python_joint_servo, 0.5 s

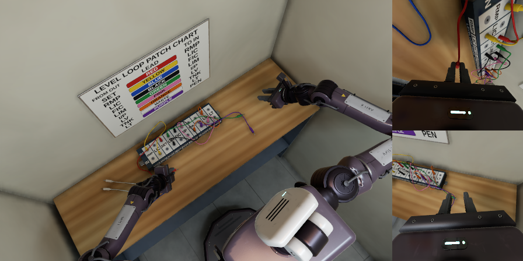R joints 102 101 -113 118 -36 -3 -97, 499 -381 238, 66 24 -71, 34 -94 0, 29. L joints 83 51 -120 102 -21 -3 12, 495 116 72, 28 -50 -82, 76 -40 51, 10. Torso joints 860. Base. Camera 140 148 1319, 34 -17 -93, -57 -82 -5
right.servo_j([1.777, 1.759, -1.968, 2.064, -0.627, -0.056, -1.691])
right.gripper.move(0.029)
left.servo_j([1.442, 0.894, -2.094, 1.788, -0.368, -0.051, 0.204])
left.gripper.move(0.010)
torso.move(0.860)
base.move(0.000, 0.000, 0.000)

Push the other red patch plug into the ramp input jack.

right.servo_j([1.779, 1.760, -1.966, 2.065, -0.631, -0.055, -1.690])
left.servo_j([1.527, 0.845, -2.167, 1.965, -0.365, -0.518, -0.225])
left.gripper.move(0.000)
torso.move(0.859)
